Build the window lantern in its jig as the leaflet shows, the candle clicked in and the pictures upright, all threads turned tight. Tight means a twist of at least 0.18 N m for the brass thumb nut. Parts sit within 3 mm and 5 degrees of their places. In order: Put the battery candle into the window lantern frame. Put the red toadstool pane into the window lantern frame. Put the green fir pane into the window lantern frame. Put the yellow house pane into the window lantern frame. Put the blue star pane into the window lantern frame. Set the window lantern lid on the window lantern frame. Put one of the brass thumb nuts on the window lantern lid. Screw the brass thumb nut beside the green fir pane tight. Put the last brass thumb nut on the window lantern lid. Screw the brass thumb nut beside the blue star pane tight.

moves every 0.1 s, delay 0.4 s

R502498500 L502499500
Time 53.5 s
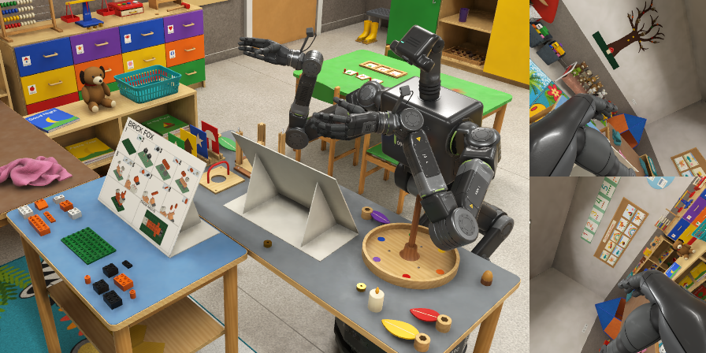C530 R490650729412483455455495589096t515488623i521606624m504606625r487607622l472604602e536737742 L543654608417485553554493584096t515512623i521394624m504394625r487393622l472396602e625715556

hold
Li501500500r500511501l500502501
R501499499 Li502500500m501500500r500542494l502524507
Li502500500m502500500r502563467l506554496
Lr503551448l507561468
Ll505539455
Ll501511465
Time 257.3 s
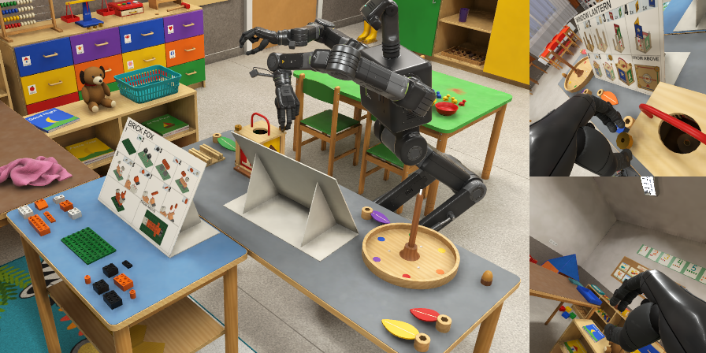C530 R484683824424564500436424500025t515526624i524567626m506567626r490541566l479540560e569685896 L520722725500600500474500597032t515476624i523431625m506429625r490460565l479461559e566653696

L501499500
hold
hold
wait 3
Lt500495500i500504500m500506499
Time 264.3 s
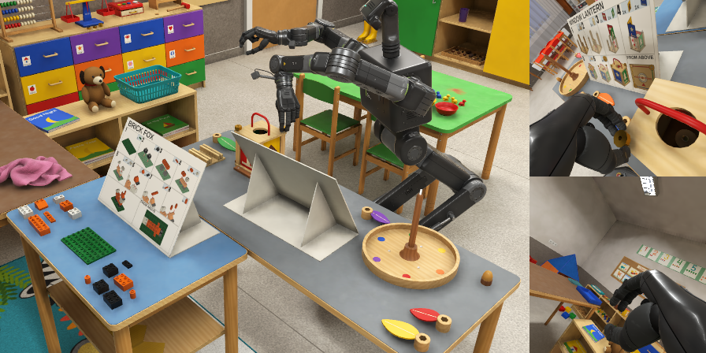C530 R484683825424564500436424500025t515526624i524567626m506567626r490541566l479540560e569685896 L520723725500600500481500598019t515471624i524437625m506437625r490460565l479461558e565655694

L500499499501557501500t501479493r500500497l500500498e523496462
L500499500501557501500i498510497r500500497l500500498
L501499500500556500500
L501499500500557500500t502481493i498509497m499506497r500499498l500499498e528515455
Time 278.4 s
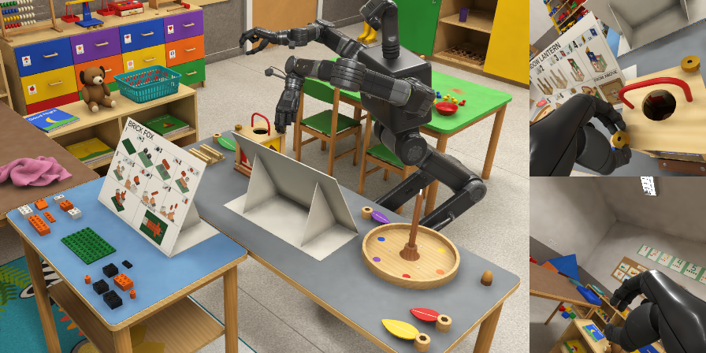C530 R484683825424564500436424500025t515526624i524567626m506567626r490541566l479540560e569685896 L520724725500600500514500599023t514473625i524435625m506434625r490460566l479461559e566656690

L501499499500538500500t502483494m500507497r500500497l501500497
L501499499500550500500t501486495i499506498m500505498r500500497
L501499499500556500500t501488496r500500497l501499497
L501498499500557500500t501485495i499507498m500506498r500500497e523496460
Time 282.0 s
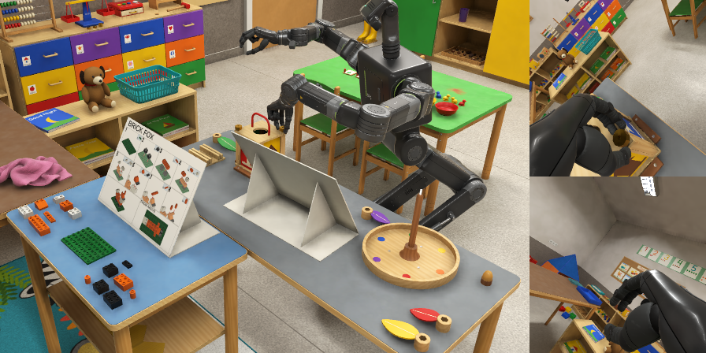C530 R484683824423564499436423500025t515526624i524567626m506567626r490541566l479540560e569685896 L520724725500600499557499418027t515474624i524432625m506432625r490458559l478459554e588680650

L500498500500454500500
L500499500500450500500l501500501e475482528
L500499500500446500500r500501501
L501498499500444500500e469484543
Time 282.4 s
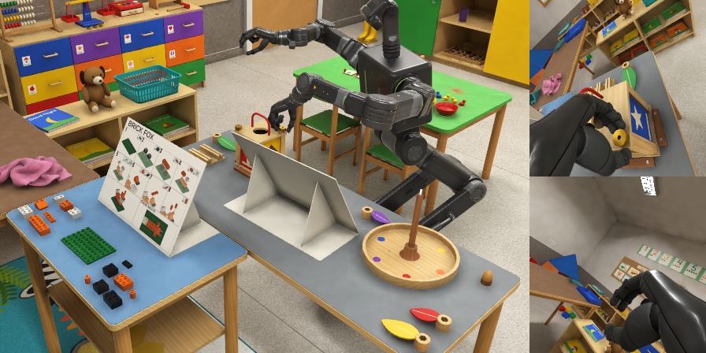C530 R484683824424564500436424500025t515526624i524567626m506567626r490541566l479540560e569685896 L520724725500600500594500467028t515475624i523432625m507432625r490459564l478460558e587670652

L501498499500444500500
L501499499500444500500l500501501e472492546
L502500500500444499500t500498500i500502500m500502500e477488547
L502499500500443499500t500495500i500505500m500505500e483483548
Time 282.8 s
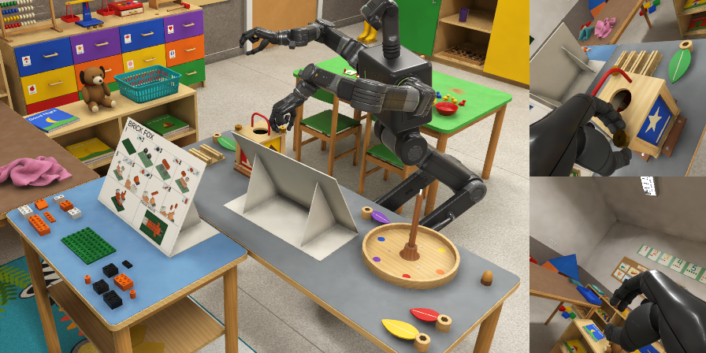C530 R484683825424564500436424500025t515526624i524567626m506567626r490541566l479540560e569685896 L520724725500600501592500539028t515475624i523432625m507432625r490460566l479460559e576663666

L502499500500445499500i500505500m500505500e488483546
L501499500500455499500t500496500m500504500e492489536
L501498500500468500500t501493499i500503499m499503499r500500499l500499499e496490527
L502498499500492500500t502485495i499507497m499507496r500500497l501500497
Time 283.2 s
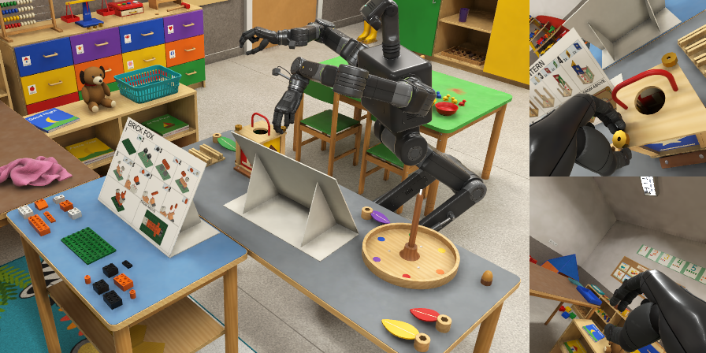C530 R484683825424564500436424500025t515526624i524567626m506567626r490541566l479540560e569685896 L520724725500600501535500594026t515474624i523433625m507433625r490460566l479461560e567658685

L502498499500516500500i499507497
L501499499500537500500t502487496i499508498m500506498r500500497l501500497e511489486
L501498499500550501500t501486496i499509498r500500497l501500497e515492473
L501498499500555501500t501484495i498510497m500507498r500500497
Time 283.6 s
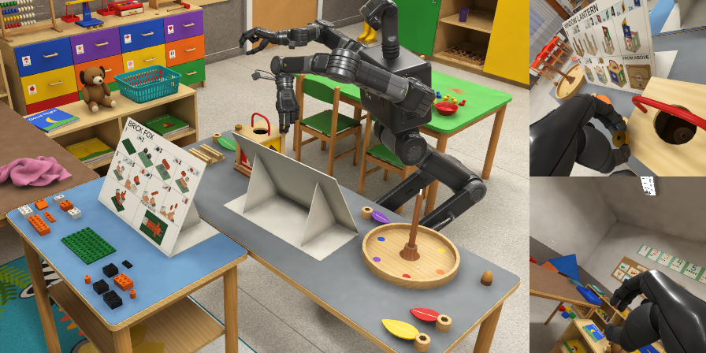C530 R484683825424564500436424500025t515526624i524567626m506567626r490541566l479540560e569685896 L520724725500600500478500598019t514471624i524436625m506436626r490460566l479461559e566653695

L500499499501556500500t502482495i498511497m500508497r500500497l500500498
L500498500500556500500t502481494r500500497l500500498e524502457
L501499500500556500500l500499498
L501499500500557500500t501484495i499508497m500505498r500499498l500499498e529511455
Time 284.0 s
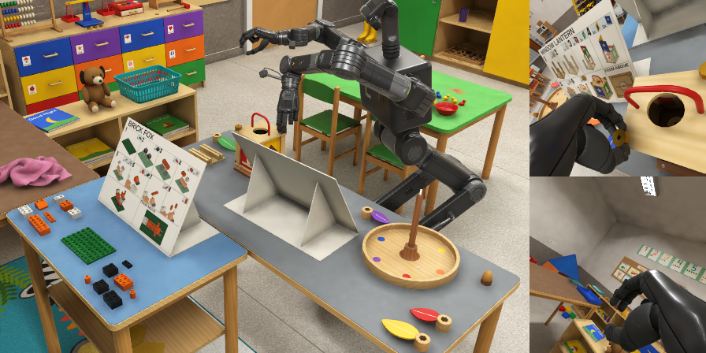C530 R484683825424564499436424500025t515526624i524567626m506567626r490541566l479540560e569685896 L520724725500600500534500594017t515470624i524437625m506438625r490460562l479461555e572650685

L501499500501557500500
L501498500501551501500t501486496i499507498m500504499l500499499
L501498499501547501500r499499499
L501498499500543500500t500489497i498507498m500503499l500499499e513517481
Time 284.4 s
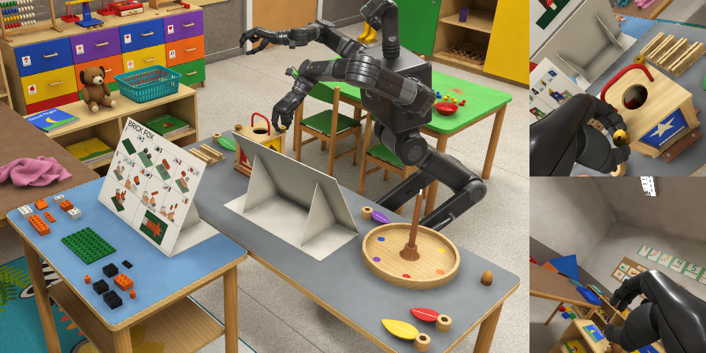C530 R484683825423564499436423500025t515526624i524567626m506567626r490541566l479540560e569685896 L520724725501600500592499539017t515470624i524437625m506439625r491460558l479460553e582653666

L501499500500541500500t500488497r499499499l500499499
L501498500500540501500r500499499e499530489
L501498500501541501500t500490498i499506499m500503499r500498499e492547490
L501499499500543500500t500492498i500505499m500502499e485553497
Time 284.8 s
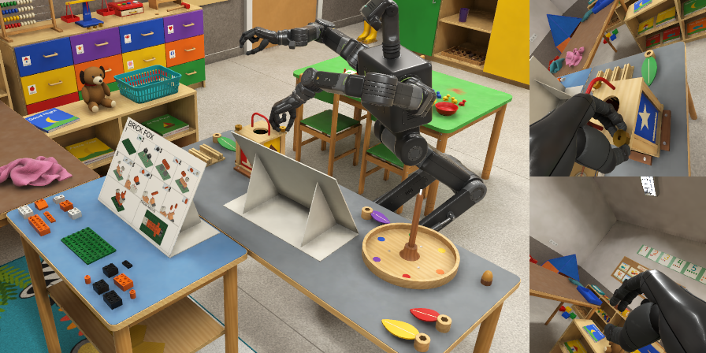C530 R484683824424564500436424500025t515526624i524567626m506567626r490541566l479540560e569685896 L520724725500600500595500467018t515470624i524437625m506438625r490459557l479459552e590662654

L501499498500548500500t500493498e478547508
L501499499500553500500t499494498i499505498m500501499r500500501l500500501
L501499501500549500500t500497499i499502499r500500501
L501499501500539501500t500500501i499500500m500501500r500500499l500500499
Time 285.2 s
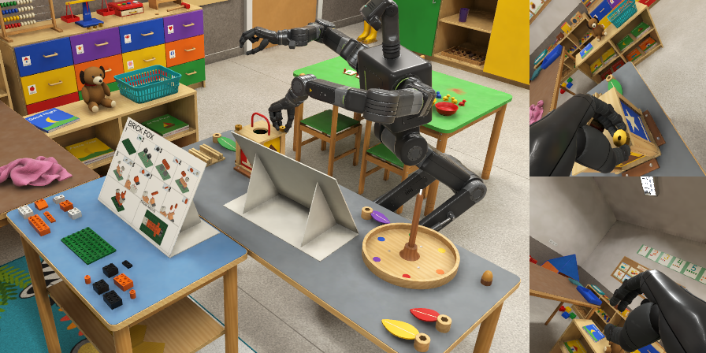C530 R484683825424564500436424500025t515526624i524567626m506567626r490541566l479540560e569685896 L520724725500600500561500421018t515470624i523436626m506438625r490458556l478458551e587679650

L502498500500524501500t500501500i500499500m500499500r500500499l500500499
L502498499500511500500t500501500i500498500m500498500
L502499499t500501499i500497500m500497500
L501500499499500500500t500503499i500496500m500496500
